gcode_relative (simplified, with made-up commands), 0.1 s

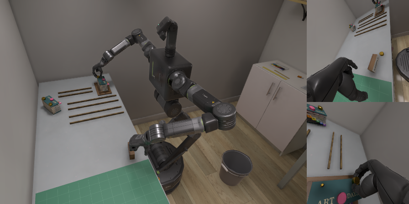R 375 -528 920, 0 0 -100, 84 -55 0, 18, tips 16 28 124, 24 61 125, 6 61 126, -11 43 56, -22 42 51. L 327 378 967, 0 0 -100, -64 77 0, 52, tips 15 -1 124, 15 -93 125, 6 -44 74, -9 -40 66, -21 -39 60. Base. Camera 567 1019 1811, -34 -72 -61, -92 39 6

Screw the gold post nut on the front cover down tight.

T1 G91 G1 X-0.7 Y-0.5 Z0.2 A0.3 B-0.5 C-11.6 S2.6
T2 G91 G1 X0.0 Y0.0 Z0.0 A0.0 B0.0 C0.0 S52.5
